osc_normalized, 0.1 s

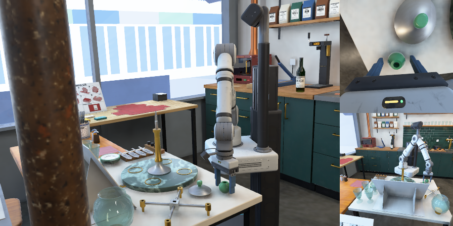R 203 464 24, 0 1 -100, 40 -92 -1, 76. Base. Camera 495 1560 557, -8 -98 -20, -99 9 -5

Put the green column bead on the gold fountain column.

[0.000, 0.001, -0.002, 0.000, 0.000, 0.000, 0.35, 0.000, 0.000, 0.000]
